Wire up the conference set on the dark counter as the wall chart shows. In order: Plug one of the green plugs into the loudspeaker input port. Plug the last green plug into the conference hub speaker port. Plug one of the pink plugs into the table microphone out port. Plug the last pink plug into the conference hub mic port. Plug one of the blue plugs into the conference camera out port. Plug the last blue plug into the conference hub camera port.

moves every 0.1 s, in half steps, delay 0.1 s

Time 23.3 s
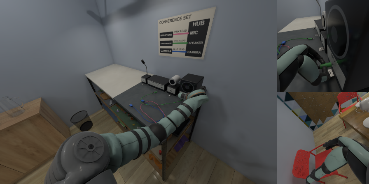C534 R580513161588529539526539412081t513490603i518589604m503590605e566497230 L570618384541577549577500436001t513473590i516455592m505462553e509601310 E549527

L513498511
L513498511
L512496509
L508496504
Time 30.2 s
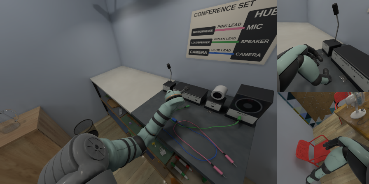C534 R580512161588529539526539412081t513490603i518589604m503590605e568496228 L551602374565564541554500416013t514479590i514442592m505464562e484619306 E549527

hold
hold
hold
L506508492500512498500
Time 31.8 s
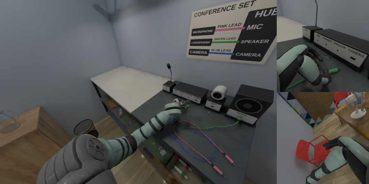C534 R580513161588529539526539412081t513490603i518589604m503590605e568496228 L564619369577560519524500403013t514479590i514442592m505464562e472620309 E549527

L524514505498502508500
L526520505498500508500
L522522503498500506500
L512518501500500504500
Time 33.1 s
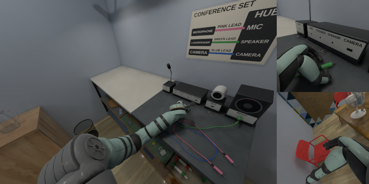C534 R580513161588529539526539412081t513490603i518589604m503590605e568496228 L570626370574565518523500403009t515476590i515445592m505464562e478619309 E549527

Li500505500
Lt499498500i500505500
Lt499497500i500505500
Lt500497500i501505500
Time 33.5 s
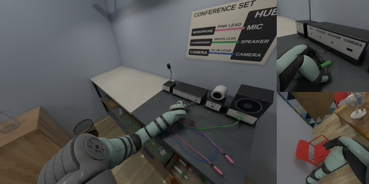C534 R580513161588529539526539412081t513490603i518589604m503590605e568496228 L570626370574565518523500403004t515474591i515451592m505464562e478619309 E549527

Lt500499499i501502499
Lt500493496i501507495m500500498
Lt501490494i502509493m500500497
Lt501490495
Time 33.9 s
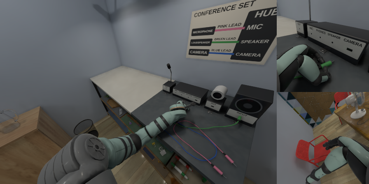C534 R580513161588529539526539412081t513490603i518589604m503590605e568496228 L570626370574565518523500403002t515473590i516453591m505463562e478619309 E549527

L498492500t501489495i502510495m500500497
L492476506
L481456515500498502500m500500497
L462442532500494502500e493484526
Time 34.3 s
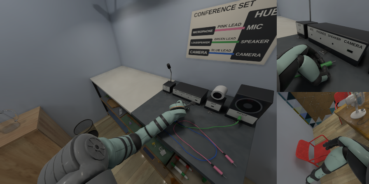C534 R580513161588529539526539412081t513490603i518589604m503590605e568496228 L568623371573566518524500403001t515472590i516454592m505463558e478618311 E549527

L443436547500490502500t501494498i501506497m500500497e486480531
L431444556500486504500e484480529
L425454560498484506500m500500498e484480527
L420462564498482506500i501506496m500500498e482480527
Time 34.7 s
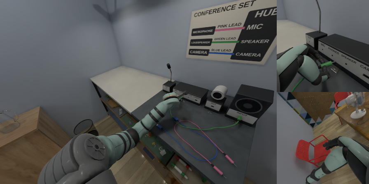C534 R580513161588529539526539412081t513490603i518589604m503590605e568496228 L556611383570568523532500405001t515472590i516454592m506463555e474614317 E549527

L425470560498478506500t501493497i501507495e489482523
L446480535495468510500m500499498
L478492505493460512500t502492497i502508495
L524504465495464510500t502490496i502510494
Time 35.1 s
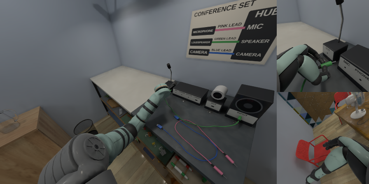C534 R580512161588529539526539412081t513490603i518589604m503590605e568496228 L542607394560573534550499414001t515472590i516454591m506462553e478611318 E549527

L562518433498472508500t502489495
L580524428498476506500t502487494i502512492e583500457
L584526437498482506500t502486493i502514491e578488464
L577524454498488504500t501490495i501510493e568482474
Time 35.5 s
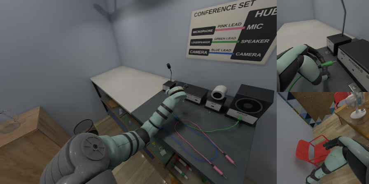C534 R580513161588529539526539412081t513490603i518589604m503590605e568496228 L554612382548576543567500426001t515471590i516454592m506462552e494612309 E549527

L566522472498490502500t501495498i501506497e555476485
L549518487i501506496
L534512496t501493497i500508495
L518504499t502491496i502509494
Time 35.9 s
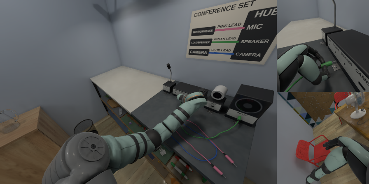C534 R580513161588529539526539412081t513490603i518589604m503590605e567496228 L567617377543578545571501430001t515472590i516454592m506462552e503607306 E549527

Lt502492496i502508495
Lt501494497i501506496
hold
Lt501494498
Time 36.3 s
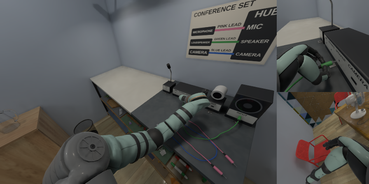C534 R580513161588529539526539412081t513490603i518589604m503590605e568496228 L569618377544578545571501430001t515472590i516454592m506462552e504607307 E549527

hold
hold
L502498500
L506498502
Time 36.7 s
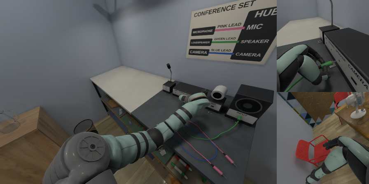C534 R580513161588529539526539412081t513490603i518589604m503590605e568496228 L569618377544578545571500430002t515472590i516454592m506462552e504607307 E549527

L506496504
L506496506
L506496506
L504498502
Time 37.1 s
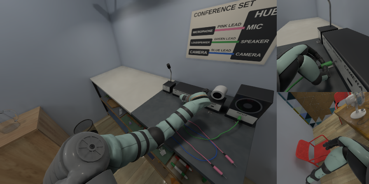C534 R580513161588529539526539412081t513490603i518589604m503590605e568496228 L571618378544578545571501430002t515472590i516454591m506462552e505605308 E549527

L502496500
hold
Li502507496
hold
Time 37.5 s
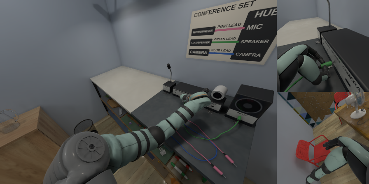C534 R580513161588529539526539412081t513490603i518589604m503590605e568496228 L571618378544578545571501430002t515472590i516454592m506462552e506604308 E549527

L500498502t501492497i502509495
L504498504t501489495i501511493
L506498504t502487494i500513491
L510498505500498500500t504485492i500515489
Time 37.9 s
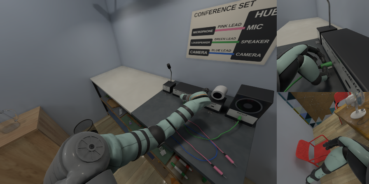C534 R580513161588529539526539412081t513490603i518589604m503590605e568496228 L572618379544578545571500430002t513472590i517454592m506462552e506603308 E549527

L510498507500494500500t505483491i503516488
L508496506500494500500t504482489i504517487
L510498507500496500500
L510498509t504482490
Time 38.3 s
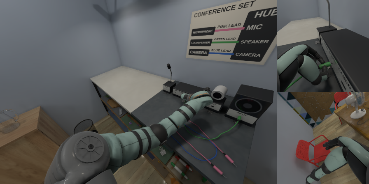C534 R580513161588529539526539412081t513490603i518589604m503590605e568497229 L574618381542578547574501433001t514471590i515453592m506462552e509601309 E549527

L512498509
L511498511
L510498509
hold
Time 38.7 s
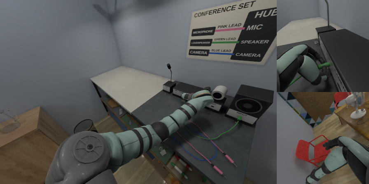C534 R581513161588529539526539412081t513490603i518589604m503590605e568497229 L575618382541578547574501433001t513471590i515453592m506462552e511599310 E549527

Lt504483490
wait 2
L504498500
L500498496
L498498494
L498498494
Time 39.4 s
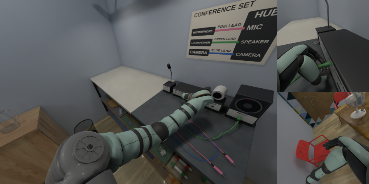C534 R581513161588529539526539412081t513490603i518589604m503590605e568497228 L574618381542578547574501433001t514471590i516453592m506462552e510600309 E549527

L498498494
hold
hold
hold
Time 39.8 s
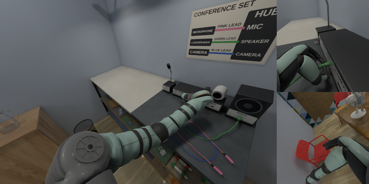C534 R580513161588529539526539412081t513490603i518589604m503590605e568496228 L574618381542578547574501433001t514471590i516453592m506462552e509600309 E549527

L498496498
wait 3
Lt501489494i502512493
Lt500498499i500502499
Lt500501500i500499500
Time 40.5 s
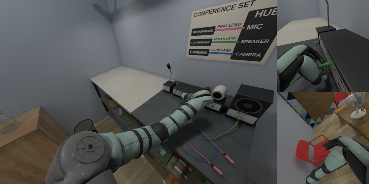C534 R580513161588529539526539412081t513490603i518589604m503590605e568496228 L574618381542578547574501433001t514472590i516453592m506462552e509600309 E549527

Lt500502500i499498500
Lt500503500i500498500
Lt500503500i500498500
Lt500507500i499491499m500501503
Lt500506501i499490499m500502506
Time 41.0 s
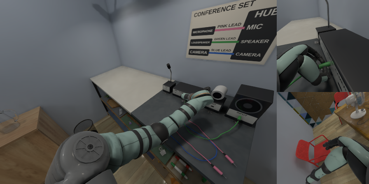C534 R580513161588529539526539412081t513490603i518589604m503590605e568496228 L574618381542578547574501433006t514475590i515450592m506462552e509600309 E549527

Lt500503500i499493499m500502506
Li499498500m500500506
L494490492500504500500
L485472479500516498500m500499503
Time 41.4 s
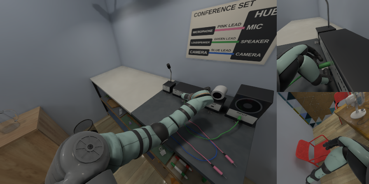C534 R580513161588529539526539412081t513490603i518589604m503590605e567496228 L574618381542578546574501432013t514479590i514442591m506464560e509601309 E549527

L480456463502530496500
L479452445504544496500e440550495
L486458431504554494500e430548500
L494470426502558494500e432540500
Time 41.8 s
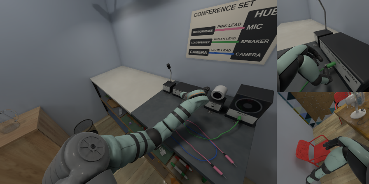C534 R580513161588529539526539412081t513490603i518589604m503590605e568496228 L570609371555576535553500415014t514479590i514442591m506463562e496612308 E549527

L502482424502560494500e438532501
L508488422502560494500e440524503
L510494422500562494500e442516507
L510496422498562492500e445510511
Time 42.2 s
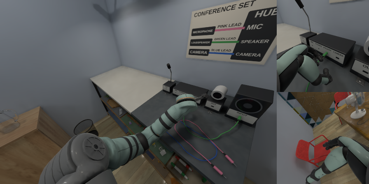C534 R580513161588529539526539412081t513490603i518589604m503590605e568496228 L571606353569572508511501401014t514479590i514442591m506463562e483618308 E549527

L510498422498562492500e449506515
L510502422496562494500e453500517
L512504423496560494500e459494520
L514506423496560492500e460484530
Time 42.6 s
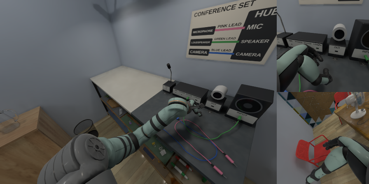C534 R580513161588529539526539412081t513490603i518589604m503590605e568496228 L573606335568569476466500406014t514479590i514442591m506463562e473618312 E549527

L514508423494562494500e470482530
L512510425494562494500
L514514425492560494500
L516518423492560496500
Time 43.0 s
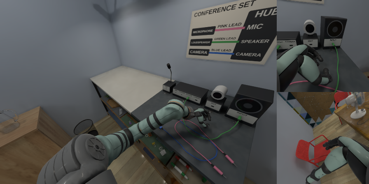C534 R580512161588529539526539412081t513490603i518589604m503590605e568496228 L575609317553565445428501431014t514479590i514442591m506463562e469615317 E549527

L518524425494556496500
L518528433494546496500
L515530447494536498500e529504488
L510528461496524500500e525506485
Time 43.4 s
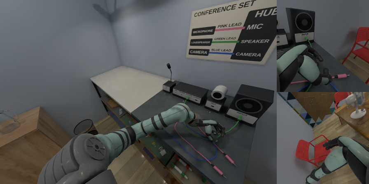C534 R580513161588529539526539412081t513490603i518589604m503590605e568496228 L577615301530561426407500463014t514479590i514442591m506463562e474614316 E549527

L505520474500514500500
L503508488500506500500
L500500498
hold
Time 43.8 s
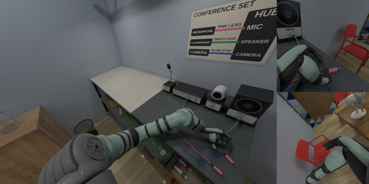C534 R580513161588529539526539412081t513490603i518589604m503590605e568496228 L578619296523560423404500472014t514479590i514442591m506463562e476615315 E549527

hold
L503506486504502500500
L507516476508502502500
L509522474508500502500
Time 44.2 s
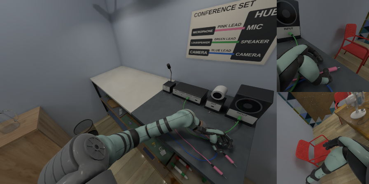C534 R580513161588529539526539412081t513490603i518589604m503590605e568496228 L579621294522562425404500472014t514479590i514442591m506463562e477616314 E549527

L507524474508500502500
L503520482506502502500
L501516490
L500508496502500500500
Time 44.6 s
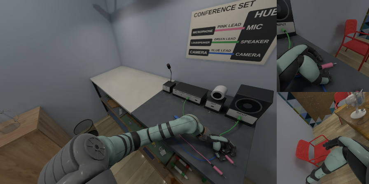C534 R580513161588529539526539412081t513490603i518589604m503590605e568496228 L580626291521565427404500473013t515479590i514443591m506463562e477617312 E549527

Lt500500501
hold
Lt499501501m499501501
Li500499501
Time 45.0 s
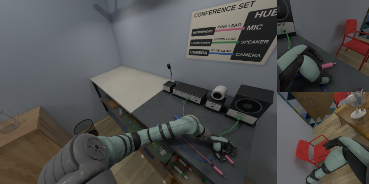C534 R581513161588529539526539412081t513490603i518589604m503590605e568497229 L580626291521566428404501473013t515479590i514443591m505463562e478617312 E549527

Lt499499500i500500501
Lt499495500i500504501
hold
Li500504501
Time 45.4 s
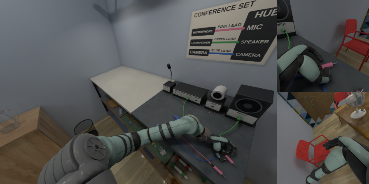C534 R581513161588529539526539412081t513490603i518589604m503590605e568497229 L580626291521566428404501473009t516476590i515445591m505464563e478617312 E549527

Lt499499500i500504500
Lt499503500i500504500m501499500
Li500504500
Li500504501
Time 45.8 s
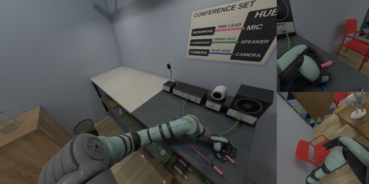C534 R580513161588529539526539412081t513490603i518589604m503590605e568497229 L580626291521566428404501473008t516476590i515449591m505463563e478617312 E549527

Li500504501
Li500504501
Li500504501
Li500504500
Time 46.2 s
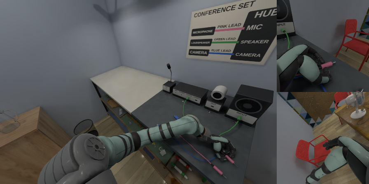C534 R580513161588529539526539412081t513490603i518589604m503590605e568497229 L580626291521566428404501473006t515477590i516453591m505463563e478617312 E549527

Li501505500
Lt499496499i500503498m500500499
Lt500490497i502507495m500500497
Lt501485494i503511491
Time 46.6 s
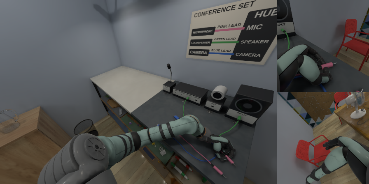C534 R580513161588529539526539412081t513490603i518589604m503590605e568497229 L580626291521566428404501473003t516475590i517456591m505463562e478617312 E549527

L498502500
L498484502498498502500t501485493i500513491m500500497
L494460508500494502500
L483436525502478500500t500489495i502511494m500500497e485490515
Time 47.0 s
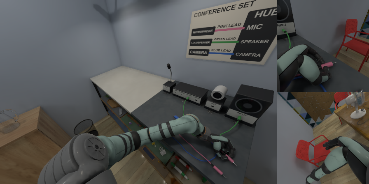C534 R580513161588529539526539412081t513490603i518589604m503590605e568497228 L580623291522566428404500471002t515474590i516456591m505462559e477616313 E549527

L469426546502462500500t500491495i502510494e471492516
L461436560504452502500t501489495i503511493m500500498e463496514
L456454572504444502500t501488493i502513491m500500498
L454468578504438502500t501486493i503514490m500500498
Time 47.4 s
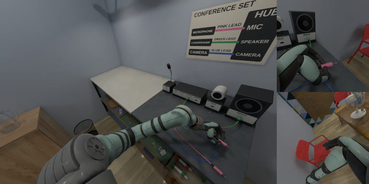C534 R580513161588529539526539412081t513490603i518589604m503590605e568496228 L573610306544568442420500439002t515474590i516456592m505462556e470615316 E549527

L454478578504438504500m500500498
L452484577504438504500t502486493m500500498
L447486581504438504500m500500498
L441490583504440506500
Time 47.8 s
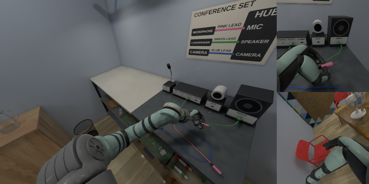C534 R580513161588529539526539412081t513490603i518589604m503590605e568496228 L564606325564571469457500410002t515474590i516456592m505462554e464617315 E549527

L439492583502440506500
L439496583502442506500
L437498583502446506500
L435500583502448506500
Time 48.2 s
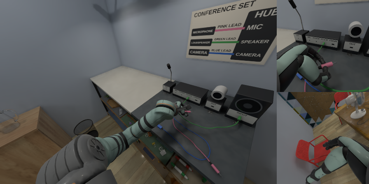C534 R580513161588529539526539412081t513490603i518589604m503590605e568497228 L551605345568573498498500400002t515474590i516456592m505462553e463619312 E549527

L435502583502450506500
L439504585500452504500e506498504
L443508587500454504500e507492512
L449510591500456506500e511488517
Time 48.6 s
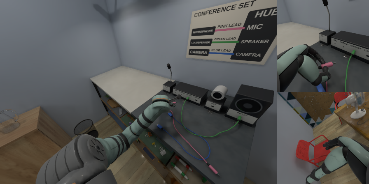C534 R580512161588529539526539412081t513490603i518589604m503590605e568496228 L538606366562575522534499406002t515474590i516456592m505462553e463619313 E549527

L455512594500458506500e517482521
L465516596500460504500e518476529
L474518599500464502500e522468535
L489522598500470502500e528462540
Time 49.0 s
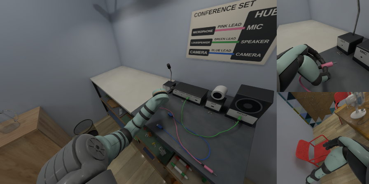C534 R580513161588529539526539412081t513490603i518589604m503590605e568496228 L531611389551577538560500420002t515474590i516456592m505462553e467614319 E549527

L499524596500476502500
L509524583500482502500
L518522565500488502500
L522518545
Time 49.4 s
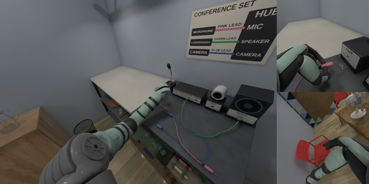C534 R580513161588529539526539412081t513490603i518589604m503590605e568496228 L534617407544578544571500429002t515474590i516456592m505462553e476604326 E549527

L520514529502498500500
L513506515502498500500
L504500502
Lt502489494i502511493
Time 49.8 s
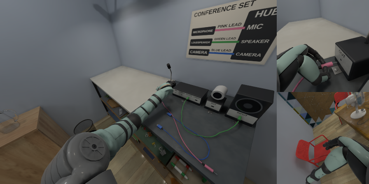C534 R580513161588529539526539412081t513490603i518589604m503590605e568496228 L537619412543578545572501431002t515474590i516456592m505462553e480601327 E549527

Lt501494497i501507496m500500499
Lt501495497i501506496
hold
hold
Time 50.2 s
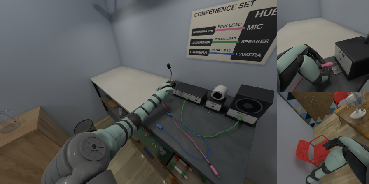C534 R580513161588529539526539412081t513490603i518589604m503590605e568496228 L537619412543578545572501430002t516474590i516456592m505462552e480601327 E549527

L502496498
hold
hold
L502490498
